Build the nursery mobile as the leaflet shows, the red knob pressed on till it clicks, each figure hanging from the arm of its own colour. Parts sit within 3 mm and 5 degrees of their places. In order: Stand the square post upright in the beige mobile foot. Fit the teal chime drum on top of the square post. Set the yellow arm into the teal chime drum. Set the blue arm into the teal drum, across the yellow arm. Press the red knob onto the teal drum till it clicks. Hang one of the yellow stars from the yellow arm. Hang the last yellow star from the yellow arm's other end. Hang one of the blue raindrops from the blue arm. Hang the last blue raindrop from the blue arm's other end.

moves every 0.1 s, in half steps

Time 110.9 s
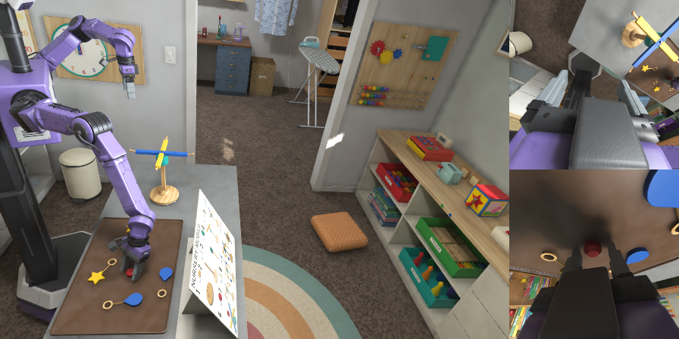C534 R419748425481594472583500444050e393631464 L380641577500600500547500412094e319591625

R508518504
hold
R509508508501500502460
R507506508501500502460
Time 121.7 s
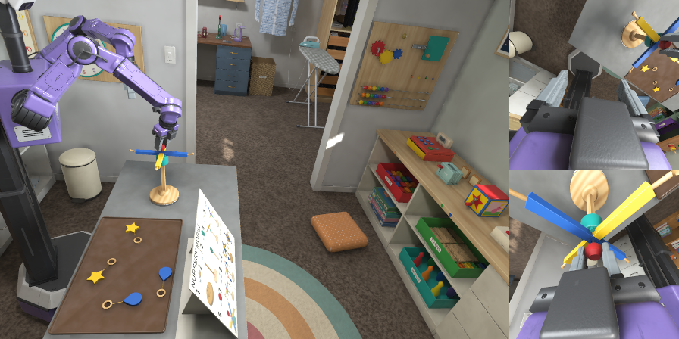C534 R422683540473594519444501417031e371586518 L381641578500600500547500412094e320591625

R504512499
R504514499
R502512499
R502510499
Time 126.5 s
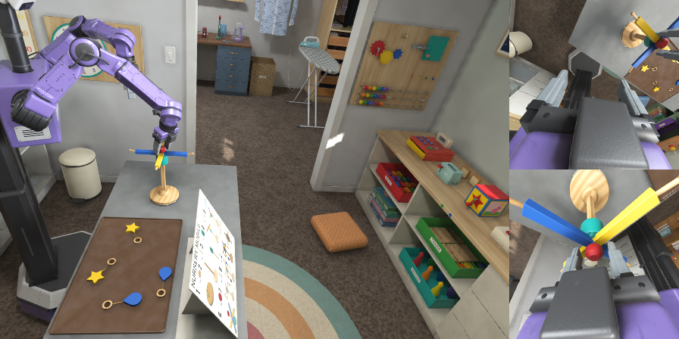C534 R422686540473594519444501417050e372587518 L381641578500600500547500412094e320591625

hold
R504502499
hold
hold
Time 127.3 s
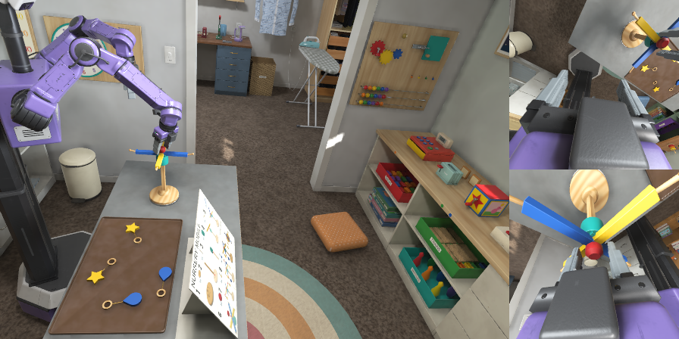C534 R422685540473594519444500417050e372587518 L381641578500600500547500412094e320591625

R510454493502498499500e461476516
R512442484503488497500
R511438474508474493496
R507444454515448487500
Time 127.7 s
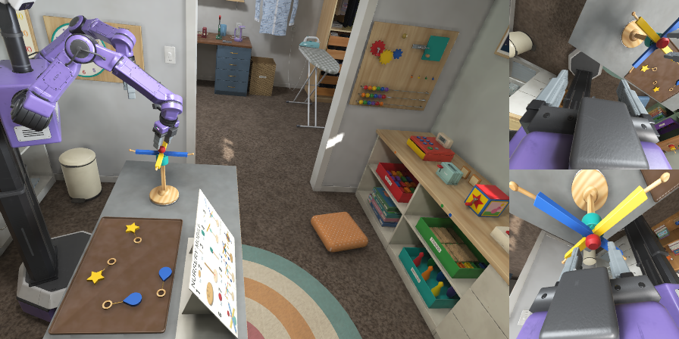C534 R423677539474595519448502415046e369584516 L381641578500600500547500412094e320591625

R501456435521424481500
R494474408528398475500
R490492388533380471500
R487512370534368468500
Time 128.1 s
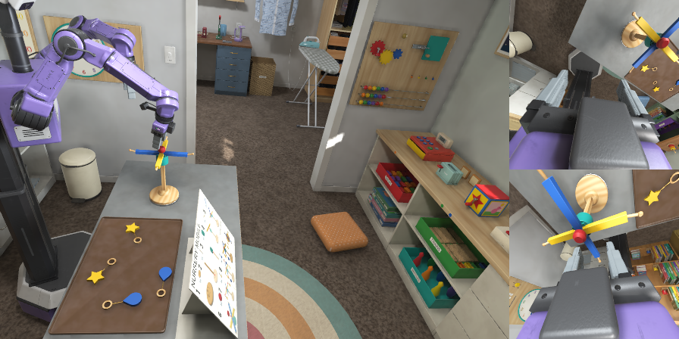C534 R422671527476595519492518402046e367579505 L381641578500600500547500412094e320591625

R484528360534364467500e471474398
R483548357534364467500e473486393
R483564357532366467500e478498388
R485584362528372468500e486512387
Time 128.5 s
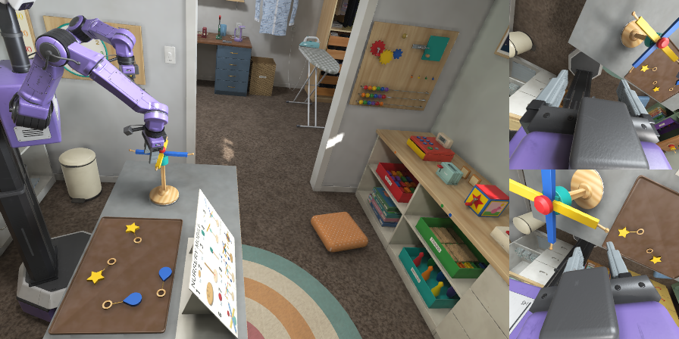C534 R419677505479596520561529426046e366578484 L381641578500600500547500412094e320591625

R484600369526378469500e494520408
R488616380524386470500e508526437
R489628390521394473500e515534447
R491638402519402473500e522546443
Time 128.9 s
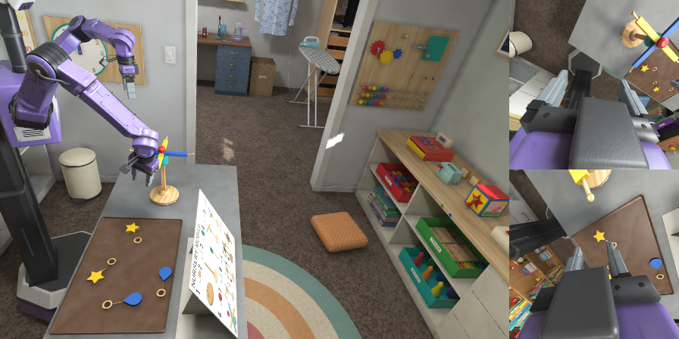C534 R416693486481596521595523481046e369585468 L381641578500600500547500412094e320591625

R494646412516408476500
R495654424516414476500
R498658434514420477500
R500650446512430479500
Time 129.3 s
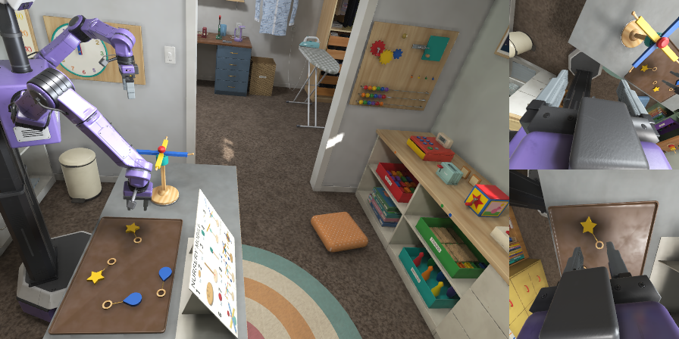C534 R414715473483596522595511528046e374600454 L380641578500600500547500412094e319591626

R502636458509440482500
R503608470506456486500
R505578482503468491500
R506548494
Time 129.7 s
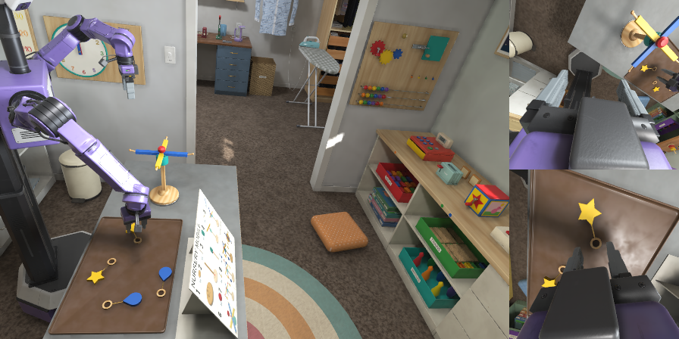C534 R413733466484596522584501554046e377614447 L381641576500600500547500412094e319591627

hold
hold
hold
hold
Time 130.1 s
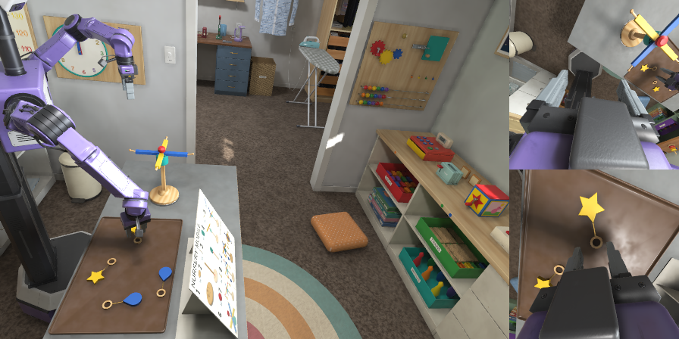C534 R413736465485596522582500557046e378615448 L380641576500600501547500412094e318592630

hold
hold
hold
hold
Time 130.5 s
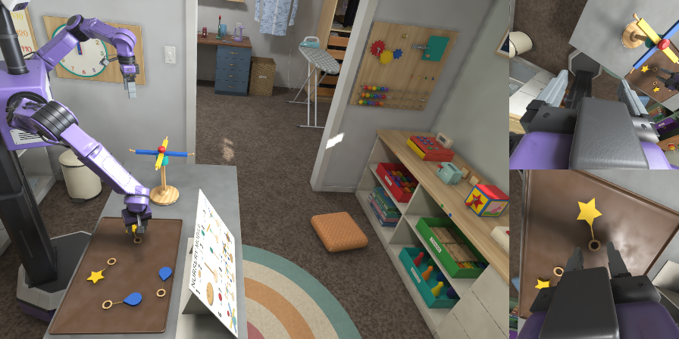C534 R413735468485597521582501557046e378615448 L381641580500600499547499412094e318592630

hold
R505516490
R505524490
R505538490502498499500
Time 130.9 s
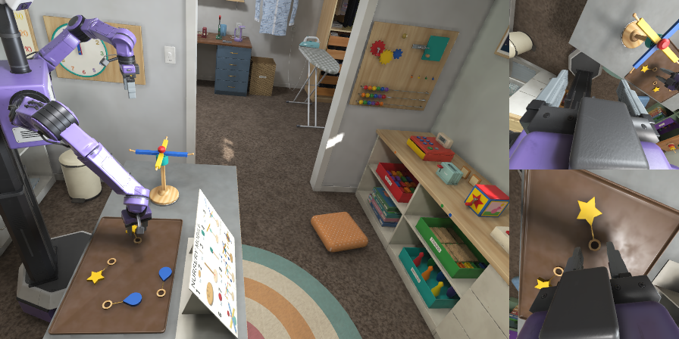C534 R413736467485597521582501557046e378617446 L381641579500600500547500412094e319592627

R506550492
R505558494
R504560499
R505552503
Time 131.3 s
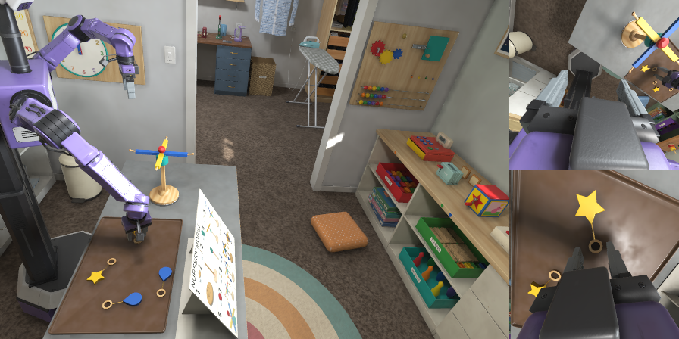C534 R413743466485597521582500557046e378623445 L381641578500600500547500412094e319591626

R506542505
R506528506
hold
hold
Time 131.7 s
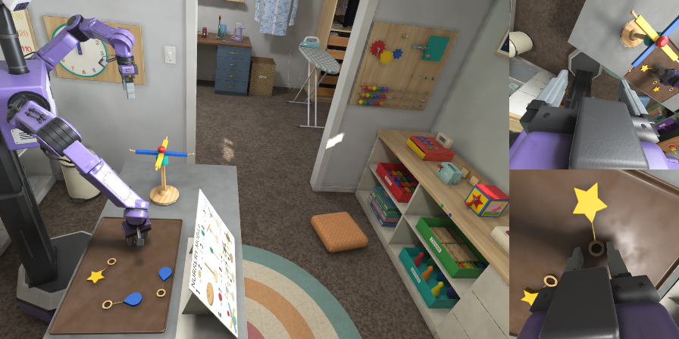C534 R413748465485596522582500557046e380626445 L380641576500600500547500412094e319592628

hold
hold
hold
hold
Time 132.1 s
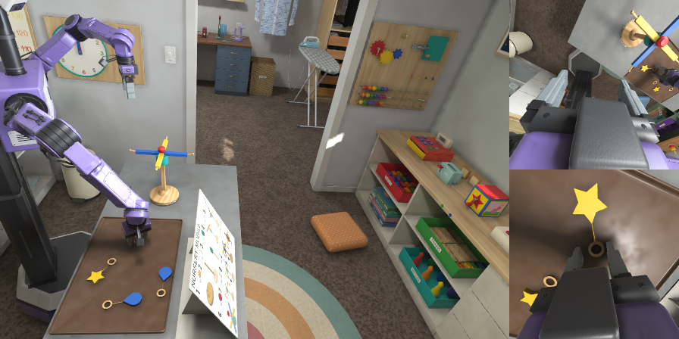C534 R413748466485597522582500557046e381625447 L381641577500600500547500412094e318592630

hold
R505510503
R505514503500502500500
R505516503
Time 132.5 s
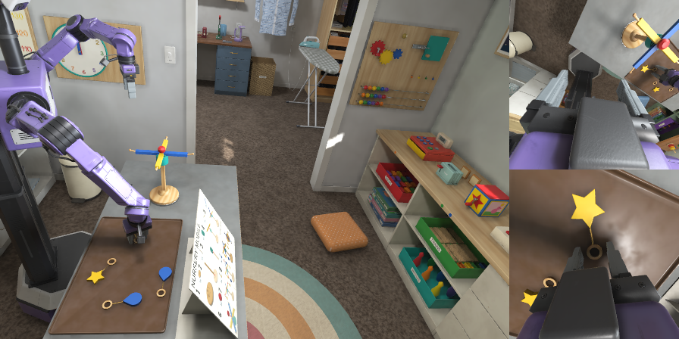C534 R413748468485597521582500557046e381626447 L381641579500600500547500412094e318592630

R505518503498504501500
hold
R506512500
hold
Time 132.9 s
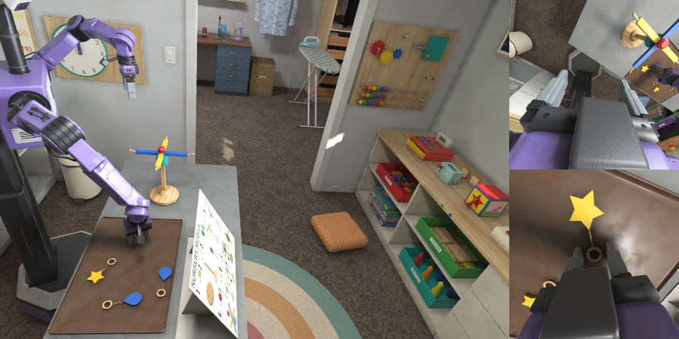C534 R413749468485597520583501556046e381626447 L381641578500600500547500412094e319592628

R506508500500500500460
R506508500500498500460
R507508502500498500460
R505508503500498500490
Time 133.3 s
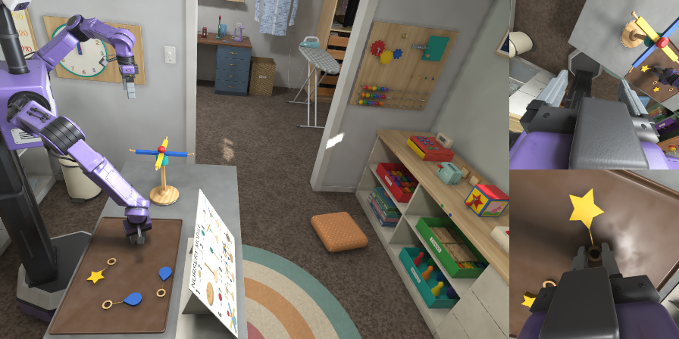C534 R413749468486597520583501556029e381626447 L381641577500600500547500412094e319592628

R505508503501500502490
R506506505501500502490
R506506505
hold
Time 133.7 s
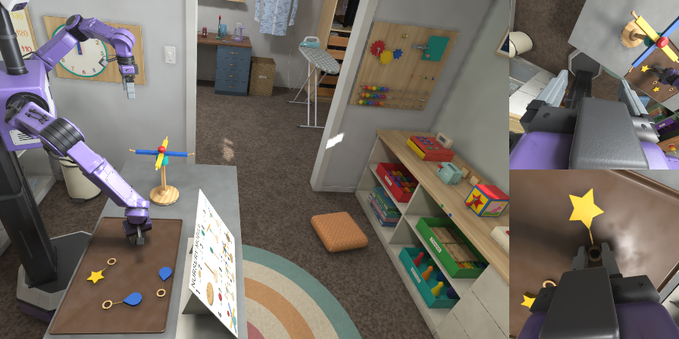C534 R413749467485597521583501556029e382626448 L381641577500600500547500412094e318592629

hold
hold
hold
hold
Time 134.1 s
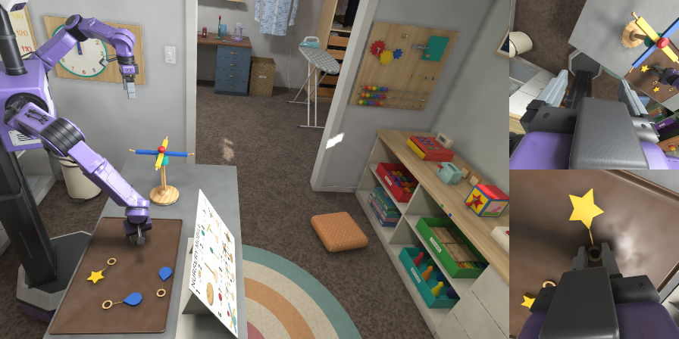C534 R413749468485597521583501556029e382626448 L381641578500600500547500412094e318592630

hold
hold
hold
R505500496
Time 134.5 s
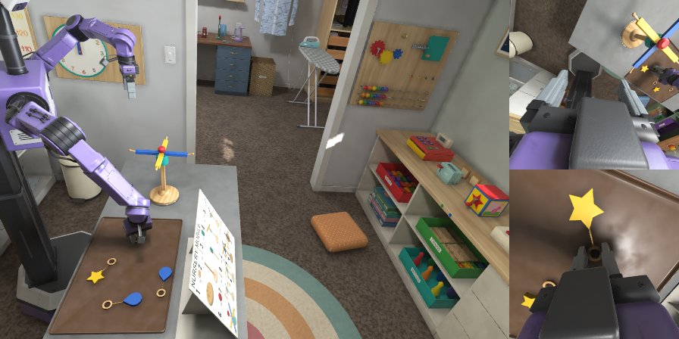C534 R413749468485597520583501556029e382626448 L381641578500600500547500412094e318592630

R506490498
R504472501500502500500
R504456505501506502500
R505442511502522508500
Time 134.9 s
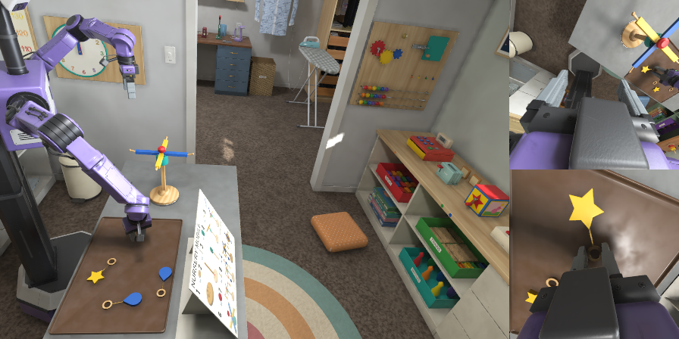C534 R413745468485597521583501555029e381622448 L381641578500600500547500412094e318592629

R509434516506540513500
R516432524510570524500
R522432531514594533500
R529432539516614545500
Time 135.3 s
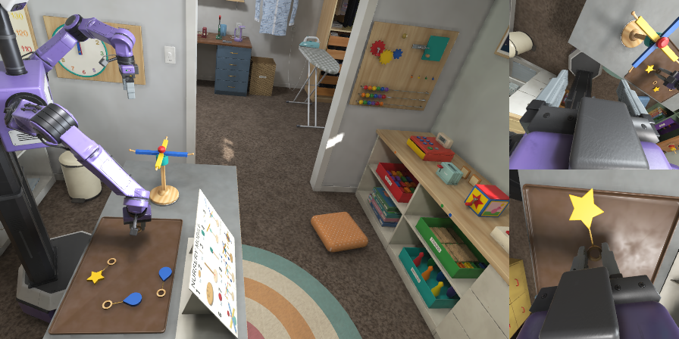C534 R414734471484594529596507529029e379615449 L381641577500600500547500412094e318592630

R535432544519626553500
R540432548520630563500
R543430550520628571500
R545428551520626578500
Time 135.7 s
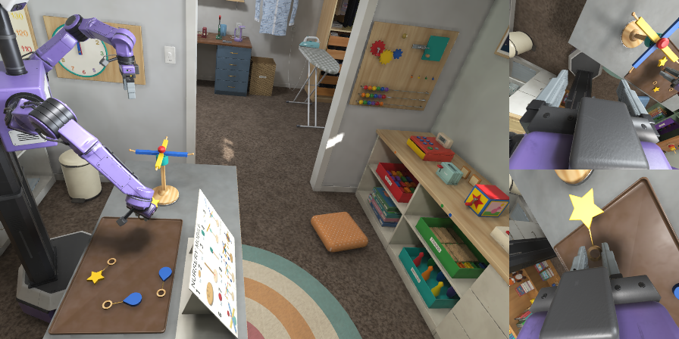C534 R418723478484585549587536466029e378612450 L381641578500600500547500412094e318592630

R547426550522620585500
R547426550522616592500
R547428550522612598500
R547428550522606604500
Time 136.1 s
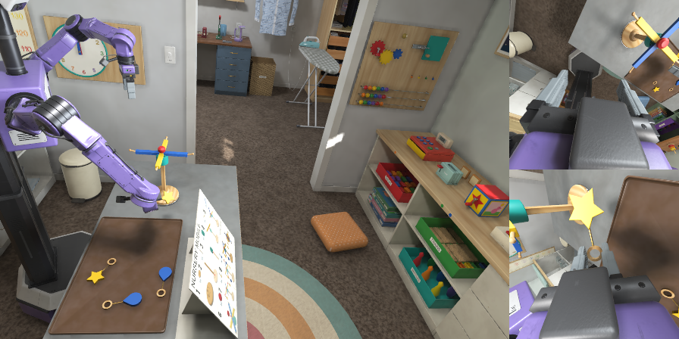C534 R424711486485571569527570434029e380611452 L381641578500600500547500412094e318592630

R546430548522600611500
R546430547524592616500
R545432545525586622500
R543436543526578626500
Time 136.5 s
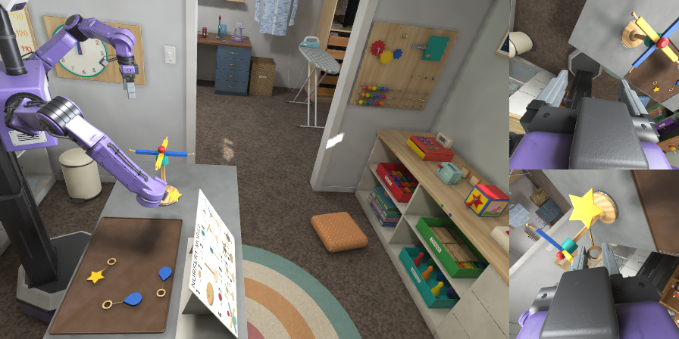C534 R431699493488554583451570448029e382612454 L381641578500600500547500412094e318592630

R540440540527572628500
R523450535525560622500
R506460525522550612500
R478476517520536590500
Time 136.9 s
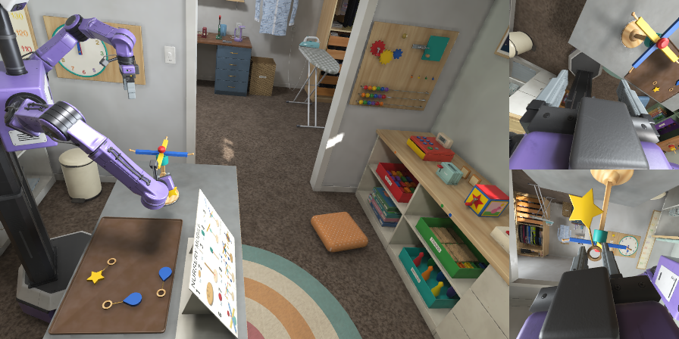C534 R434690499491534594405526481029e382616453 L381641578500600500547500412094e318592630

R461488510514526567500
R453502504510514539500
R456508501
R470510499502502508500
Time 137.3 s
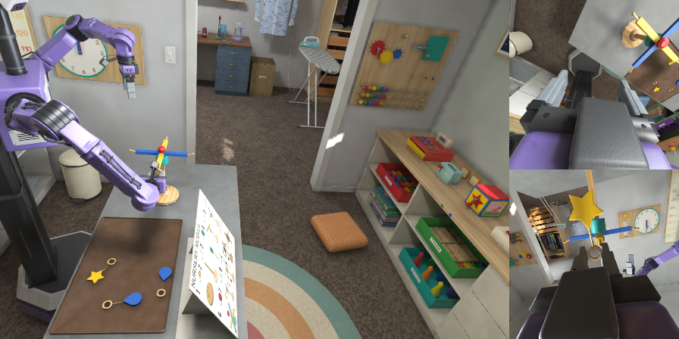C534 R427688500493525597400499493029e379613450 L381641578500600500547500412094e318592630

hold
hold
hold
hold
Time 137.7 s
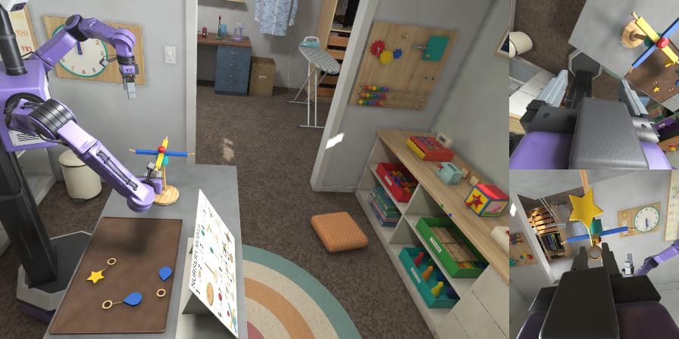C534 R425689500493524597400497494029e378613449 L381641578500600500547500412094e318592630

hold
R504506501
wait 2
R506508505496498501500
R505512511494498502500
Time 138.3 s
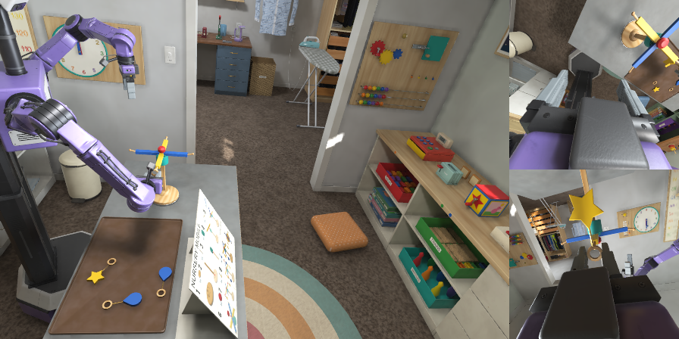C534 R425689500493525597400497494029e378613450 L381641578500600500547500412094e318592630

R505512522
R503514530494498502500e499474517
R501512537
R502510539
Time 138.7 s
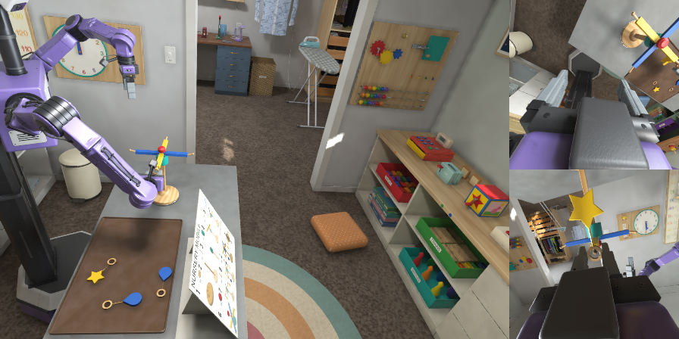C534 R425690504492528596400496493029e380611452 L381641578500600500547500412094e318592630

R503508537
R502510533
R502512527
R504514520
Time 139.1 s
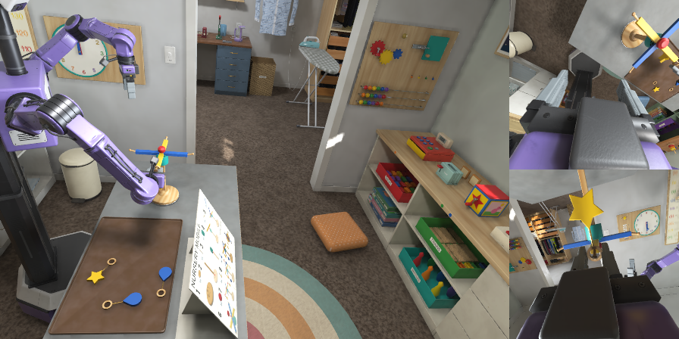C534 R424691509492528596400496493029e381611454 L381641578500600500547500412094e318592630

R505514511
R506514505
hold
hold
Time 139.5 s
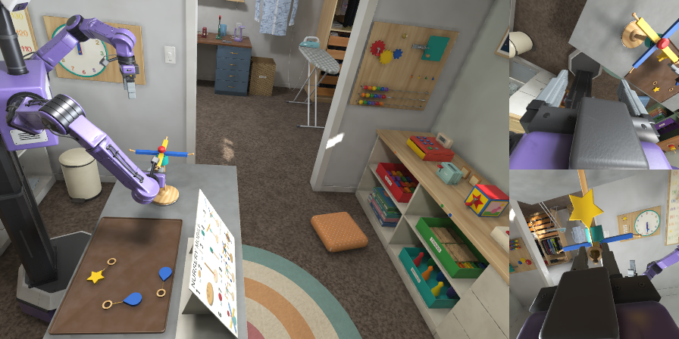C534 R424692511492528596400496493029e382612454 L381641578500600500547500412094e318592630

R505508496
hold
hold
R505506496500498500517
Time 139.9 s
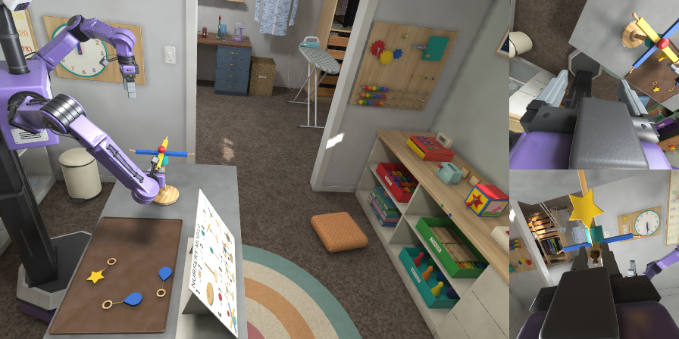C534 R424692511492528596400496493029e381612454 L381641578500600500547500412094e318592628

hold
hold
R505506496
hold
